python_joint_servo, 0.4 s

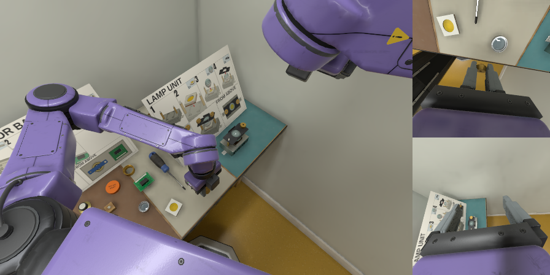R joints 149 23 71 111 57 107 65, 484 -70 466, 74 -26 -62, -34 -94 0, 94. L joints 85 46 80 136 52 94 126, 303 85 106, -5 -8 -100, 90 -44 -1, 23. Torso joints 822. Base. Head 18 56. Camera 118 23 676, 53 17 -83, 31 -95 0
right.servo_j([2.592, 0.398, 1.246, 1.934, 0.991, 1.868, 1.141])
right.gripper.move(0.094)
left.servo_j([1.477, 0.796, 1.391, 2.369, 0.907, 1.637, 2.204])
left.gripper.move(0.023)
torso.move(0.822)
base.move(0.000, 0.000, 0.000)
head.move(0.316, 0.976)

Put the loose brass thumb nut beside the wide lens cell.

right.servo_j([2.592, 0.399, 1.244, 1.934, 0.991, 1.868, 1.140])
left.servo_j([1.104, 1.134, 1.458, 2.204, 1.402, 1.073, 1.693])
left.gripper.move(0.012)
